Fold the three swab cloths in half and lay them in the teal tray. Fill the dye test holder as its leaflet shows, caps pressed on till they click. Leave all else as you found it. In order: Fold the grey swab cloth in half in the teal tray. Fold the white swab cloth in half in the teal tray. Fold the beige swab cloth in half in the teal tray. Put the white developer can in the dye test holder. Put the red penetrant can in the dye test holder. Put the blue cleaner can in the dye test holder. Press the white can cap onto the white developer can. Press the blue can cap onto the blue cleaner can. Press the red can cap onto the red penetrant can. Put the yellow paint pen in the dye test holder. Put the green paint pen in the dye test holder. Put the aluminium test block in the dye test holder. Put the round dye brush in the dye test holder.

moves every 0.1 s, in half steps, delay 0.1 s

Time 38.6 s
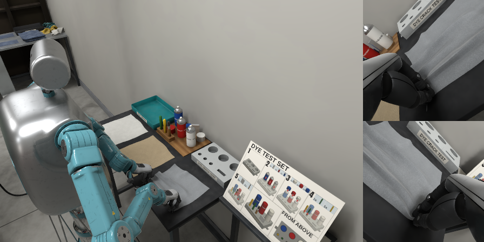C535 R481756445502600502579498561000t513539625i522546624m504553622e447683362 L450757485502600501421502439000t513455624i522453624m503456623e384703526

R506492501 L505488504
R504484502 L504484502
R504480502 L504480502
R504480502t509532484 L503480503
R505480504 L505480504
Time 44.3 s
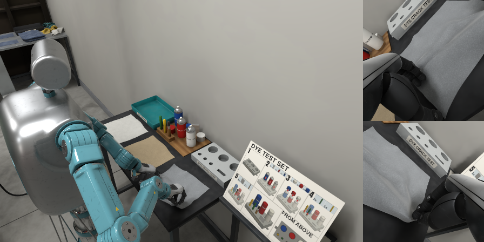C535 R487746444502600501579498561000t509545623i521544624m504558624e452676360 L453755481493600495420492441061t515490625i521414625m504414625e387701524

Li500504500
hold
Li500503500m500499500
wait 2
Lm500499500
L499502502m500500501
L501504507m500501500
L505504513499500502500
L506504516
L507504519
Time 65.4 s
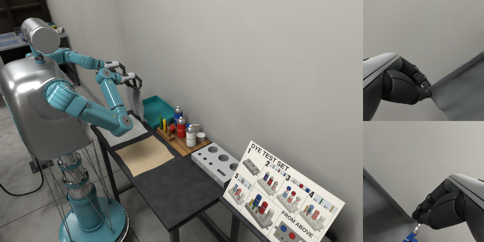C535 R432685599535591525574458553000t509546623i521544623m504558624e423693518 L403685640534591524426542447000t516449623i521435625m504436624e311656662

hold
hold
hold
hold
hold
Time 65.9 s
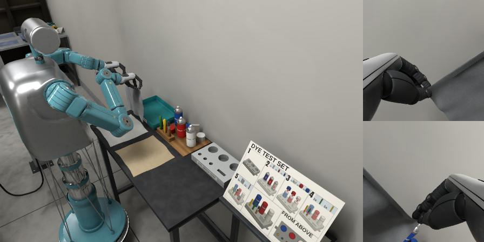C535 R432685598535591525574457553000t509546623i521544623m504558624e423693518 L403685640534591524426542447000t516449623i521435625m504436624e311656662

hold
hold
R505500504 L505500504
R511500508 L511500508
R516502512 L515500514
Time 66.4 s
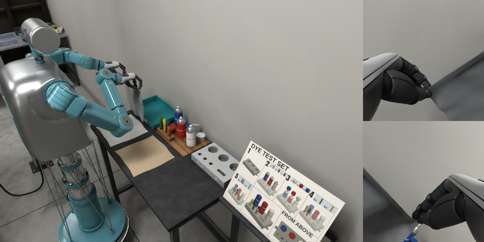C535 R433685599535591525574458553000t509546623i521544623m504558624e423692518 L404685640534591524426542447000t516449623i521435625m504436624e312656662

R517502510 L515502514
R517502510 L516502515
R519502511 L518502516
R519502514 L518500516
R521500515 L520502517
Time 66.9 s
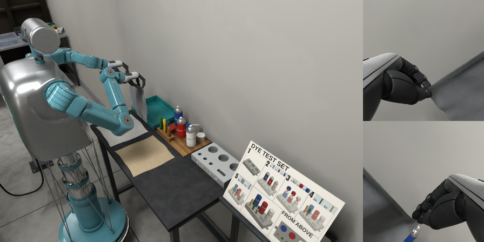C535 R437685602534591525574458553000t509546623i521544623m504558624e424691519 L408685643534591524426542447000t516449623i521435625m504436624e314656662

R524500515 L520502520
R524502515 L520502520
R524504515 L521502518
R524504515 L523502519
R524506515 L521506518
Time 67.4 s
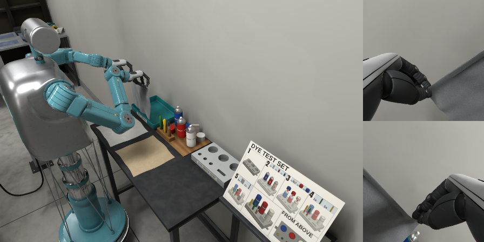C535 R443685606534591525574458553000t509546623i521544623m504558624e425690521 L414685648534591524426542448000t516449623i521435625m504436624e316656661

R520510513500502500500 L517512518
R514518508 L512520511e503502500
R509526504 L507526508
R506532502e501508486 L502532504
R503534500 L500536503
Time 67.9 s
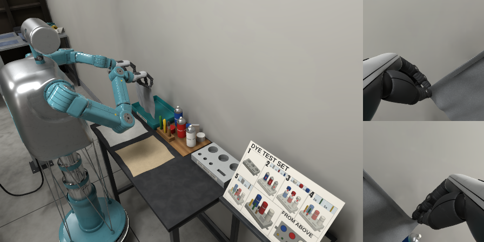C535 R447690609535591524574458552000t509546623i521544623m504558624e424690520 L418690651534591524426542448000t516449623i521435625m504436624e317658661

R501538498 L500536503
R503538500 L500536503
R506536502 L504536505
R509534504 L508532509
R517530508 L515528514
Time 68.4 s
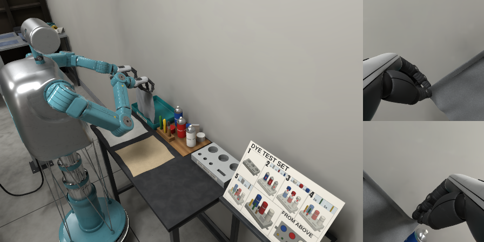C535 R448699610535591524574458552000t509546623i521544623m504558624e423693518 L418699651534591524426542447000t516449623i521435625m504436624e318662660

R522526511 L520526517
R524524515 L521524518
R525522516 L523524519
R527522517 L525522521
R528522516 L525522521e516502495
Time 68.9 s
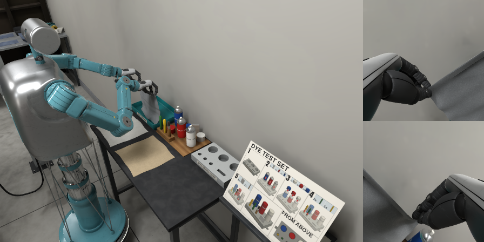C535 R453705614535591524574458552000t509546623i521544623m504558624e423692519 L424705655534591524426542447000t516449623i521435625m504436624e321665658

R526524515 L523522519
R525524513 L521522518
R524524515 L521526518
R524524515 L521526518
R523526512 L520526517
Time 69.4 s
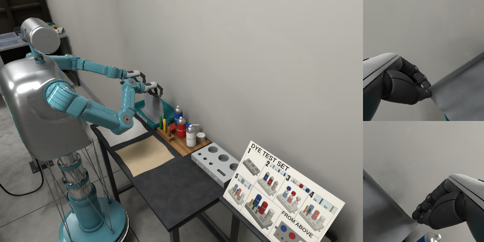C535 R460711618534591524574458552000t509546623i521544623m504558624e422691522 L430711660534591524426542447000t516449623i521435625m504436624e326667656

R523526512 L520524517
R523524512 L520524517
R520524513e504490511 L518524516
R520524513 L518524516
R522524511 L518524516
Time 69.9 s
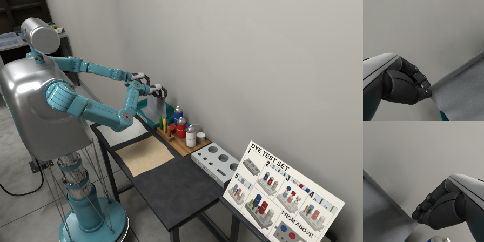C535 R465717622535591524574458552000t509546623i521544623m504558624e422689525 L436717664534591524426542447000t516449623i521435625m504436624e331669653

R519524511 L516524515
R517524510 L515524516
R517522510 L515522516
R520520510 L515520514
R518520509 L515520514
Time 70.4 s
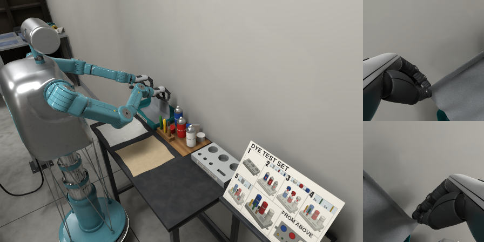C535 R470723626534591524574458552000t509546623i521544623m504558624e421687529 L441723667534591524426542447000t516449623i521435625m504436624e336672650

R517520508 L513520512e519502491
R517520508 L513518512
R516518509 L512516514
R512516507 L510516513
R512516504e502484514 L510516510
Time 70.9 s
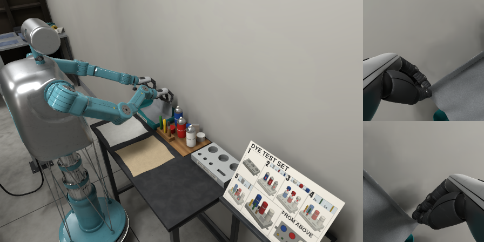C535 R474727629534591524574458552000t509546623i521544623m504558624e420684534 L445727670534591524426542447000t516449623i521435625m504436624e340672647

R511514506e504480515 L510514510
R512514504e502484514 L508514509
R509510502
hold
hold
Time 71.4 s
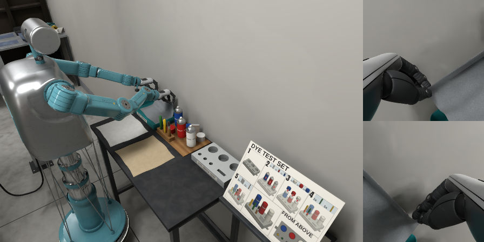C535 R476730630535591525574458552000t509546623i521544623m504558624e421681537 L447730672534591524426542447000t516449623i521435625m504436624e343673645

hold
hold
R496504495499500502500 L494506501499500502500
R492508491498500503500 L490508497498500503500
R491510488496500505500e510502487 L488510493498500506500
R490510487496500505500e512500487 L488510493498500506500
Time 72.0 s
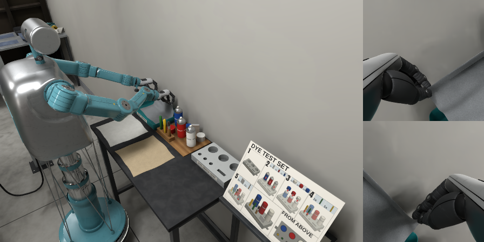C535 R475731629533591524575460553000t509546623i521544623m504558624e421682536 L445731671533592523425540447000t516449623i521435625m504436624e342673645

R488510486495500504500e508504486 L486510492496500505500
R484514485494500505500e505510486 L483512492495500506500
R484514485495500506500e504510485 L482514491495498506500
R484514485495500506500 L482514491495498506500
R484516485495500506500 L480516490495500506500
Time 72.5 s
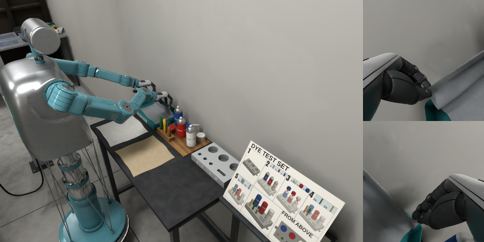C535 R470733626528594520577465554000t509546623i521544623m504558624e423683532 L441734668528594519423534445000t516449623i521435625m504436624e340673647

R483516482495500506500 L480516490497500508500
R483516482494500508500 L480516490496500509500
R482518484494500508500 L480516487494500508500
R482518484494500508500 L478516489494500508500
R482518484494500508500 L478518489494500508500
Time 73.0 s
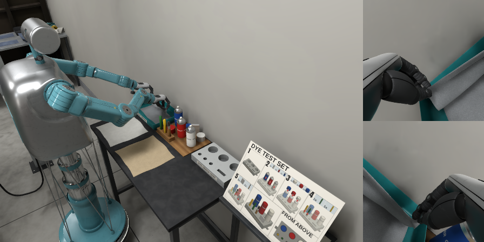C535 R465737622522596516579473556000t509546623i521544623m504558624e422686529 L436738664522596515421526445000t516449623i521435625m504436624e338673648

R483520482492500507500 L480520490495498506500
R484522485492500507500 L482522491497498508500
R485524486494500508500 L483522492496500509500
R486524485494500508500 L484522491494500508500
R486524485495500506500 L484522491495500506500
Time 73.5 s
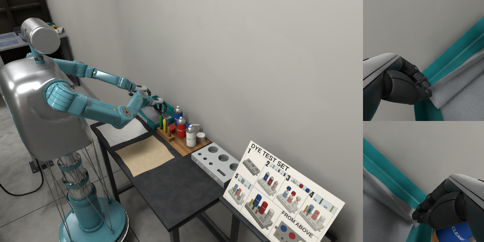C535 R460742619515598511580481557000t509546623i521544623m504559624e422688528 L432743661515598511420519443000t516449623i521435625m504436624e336674648

R488524486495500506500 L483524492495500506500
R488524489495500506500 L485524494495500506500
R488524489495500506500 L486522495497500508500e503498500
R490524490494500505500 L486522495498500506500
R493522490495500504500 L491520496498498503500
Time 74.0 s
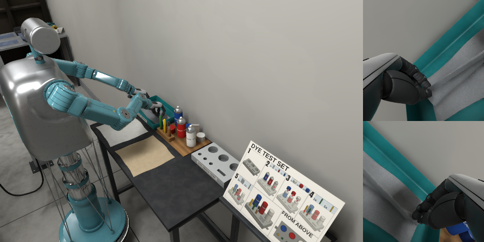C535 R457748617510599507581487557000t509546623i521544623m504559624e420689527 L429748659510599507419513443000t516449623i521435625m504436624e336675648

R493520490498500503500 L490520497498498503500
R493520490498500503500 L491518498498500503500
R495518494498500503500 L491518498498500503500
R496516495498500503500 L491516498499500504500
R496512495
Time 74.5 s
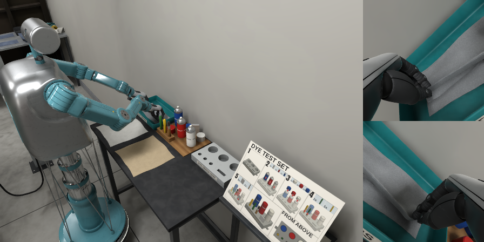C535 R455752615507600506581491558000t509546623i521544623m504559624e419690527 L427752657508600505419509443000t516449623i521435625m504436624e337676646

hold
hold
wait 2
R504496498 L499496502
R506490499500500497500 L500490503501498498500
R504486501501500496500 L501486506502498497500
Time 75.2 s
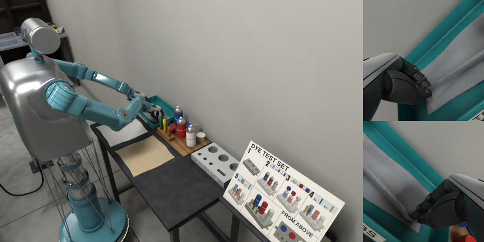C535 R455752615507600506581491558000t509546623i521544623m504559624e419690527 L427752657507600505419509443000t516449623i521435625m504436624e336676647

R504486501502500497500 L501486506502500497500
R506484499502500497500 L501484506504500495500
R507480500504500495500 L501482506504500495500
R507480500502500494500e512494494 L501480506504500495500
R507480500502500494500 L504478505504500495500
